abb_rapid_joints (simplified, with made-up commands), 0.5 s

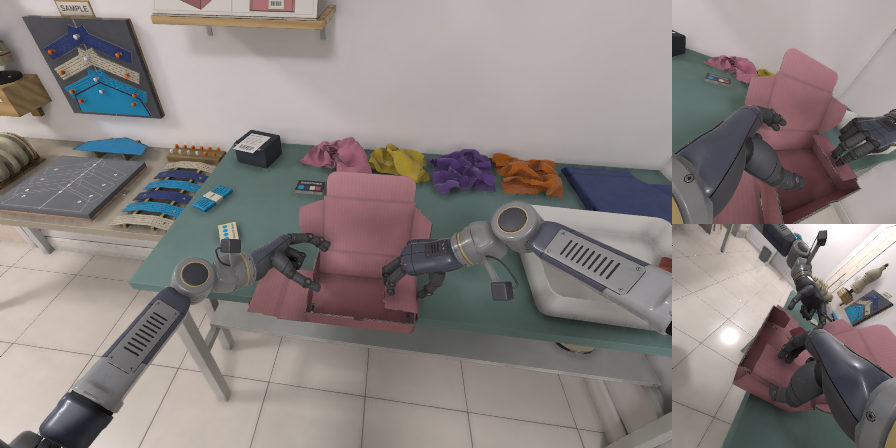R joints 38 80 -98 72 127 -54 -74, 531 -71 884, 7 17 -98, 0 99 17, 44, tips 15 17 125, 24 76 126, 7 76 126, -10 40 66, -21 39 60. L joints 64 39 -78 85 98 -40 6, 552 109 907, 4 -91 -42, -100 0 -10, 85, tips 15 4 124, 24 -97 125, 6 -97 126, -9 -41 66, -22 -39 60. Torso joints 551. Base. Head 8 42. Camera 116 12 1419, 74 10 -67, 14 -99 0
T_ROB_R: MoveAbsJ [37.9,80.4,-98.2,72.4,127.0,-53.9,-73.7], v10, fine, tool0;
T_ROB_R: g_MoveTo 43.9;
T_ROB_R: Set_thumb [15.4,17.3,124.6];
T_ROB_R: Set_index [24.0,76.4,125.8];
T_ROB_R: Set_middle [6.6,76.0,125.5];
T_ROB_R: Set_ring [-9.5,40.0,65.9];
T_ROB_R: Set_little [-21.3,39.0,59.8];
T_ROB_L: MoveAbsJ [64.1,38.6,-77.9,85.2,97.8,-40.4,5.8], v10, fine, tool0;
T_ROB_L: g_MoveTo 85.5;
T_ROB_L: Set_thumb [15.0,3.6,124.4];
T_ROB_L: Set_index [23.7,-97.1,125.2];
T_ROB_L: Set_middle [6.4,-96.6,125.6];
T_ROB_L: Set_ring [-9.5,-40.6,65.7];
T_ROB_L: Set_little [-21.5,-39.2,59.6];
Set_torso [551.1];
Set_base [0.0,0.0,0.0];
Set_head [8.0,41.9];

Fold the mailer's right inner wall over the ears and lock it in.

T_ROB_R: MoveAbsJ [37.9,80.3,-98.3,72.4,127.0,-53.8,-73.7], v10, fine, tool0;
T_ROB_R: Set_thumb [15.6,17.3,124.6];
T_ROB_R: Set_index [24.4,76.7,126.0];
T_ROB_R: Set_middle [6.7,76.4,125.6];
T_ROB_R: Set_ring [-9.5,40.0,65.8];
T_ROB_R: Set_little [-21.0,39.0,59.4];
T_ROB_L: MoveAbsJ [58.3,28.3,-65.8,68.9,119.0,-51.5,-16.9], v150, fine, tool0;
T_ROB_L: g_MoveTo 84.9;
T_ROB_L: Set_thumb [15.0,3.5,124.5];
T_ROB_L: Set_index [23.6,-97.1,125.6];
T_ROB_L: Set_middle [6.3,-96.3,125.6];
T_ROB_L: Set_ring [-9.5,-40.6,65.3];
T_ROB_L: Set_little [-21.2,-39.2,58.8];
